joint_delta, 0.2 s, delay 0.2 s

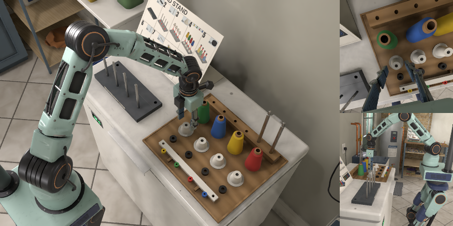R joints -22 43 -37 99 32 49 -25, 539 -47 80, 0 -1 -100, -8 -100 1, 58. Torso joints 399. Base. Camera -35 -553 1209, 40 42 -82, 72 -70 -1

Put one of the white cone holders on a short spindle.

R507515513506511478493492 B500500500
